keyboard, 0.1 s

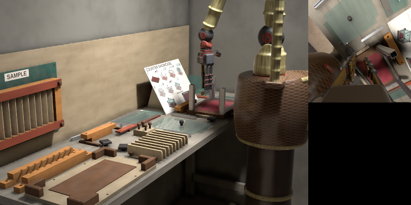R 282 512 2386, 2 100 0, -46 1 89, 31. Base. Camera 1556, 0 25 97, 100 1 0

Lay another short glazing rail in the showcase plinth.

> a13 f5 s19 e4
